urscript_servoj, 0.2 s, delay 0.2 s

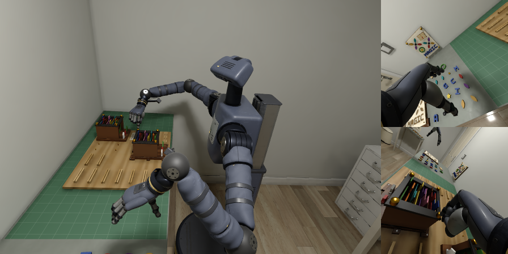R joints 92 67 -100 90 143 -55 -74, 533 -263 159, 8 29 -95, 25 92 30, 0, tips 21 45 81, 17 47 124, 6 44 74, -10 40 66, -22 39 59. L joints 6 61 35 121 70 -103 13, 404 456 247, 0 0 -100, -100 0 0, 96, tips 15 12 123, 21 -106 124, 4 -106 125, -13 -107 122, -28 -104 102. Torso joints 654. Base. Camera 305 902 784, -7 -88 -46, -100 4 7
servoj([1.6079, 1.1682, -1.7511, 1.5666, 2.4995, -0.9541, -1.2840]) # right
rq_move(255) # right
set_thumb([0.021, 0.045, 0.081]) # right
set_index([0.017, 0.047, 0.124]) # right
set_middle([0.006, 0.044, 0.074]) # right
set_ring([-0.010, 0.040, 0.066]) # right
set_little([-0.022, 0.039, 0.059]) # right
servoj([0.1074, 1.0728, 0.6189, 2.1186, 1.2143, -1.8037, 0.2293]) # left
rq_move(0) # left
set_thumb([0.015, 0.012, 0.123]) # left
set_index([0.021, -0.106, 0.124]) # left
set_middle([0.004, -0.106, 0.125]) # left
set_ring([-0.013, -0.107, 0.122]) # left
set_little([-0.028, -0.104, 0.102]) # left
set_torso([0.654])
set_base([0.000, 0.000, 0.0000])

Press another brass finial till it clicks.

servoj([1.5542, 1.1512, -1.7549, 1.5377, 2.5038, -0.9367, -1.3297]) # right
set_thumb([0.022, 0.045, 0.082]) # right
set_index([0.017, 0.048, 0.125]) # right
set_middle([0.006, 0.043, 0.074]) # right
servoj([0.1207, 1.0878, 0.5879, 2.1095, 1.2145, -1.7906, 0.2401]) # left
set_torso([0.652])
set_base([0.000, 0.000, 0.0001])
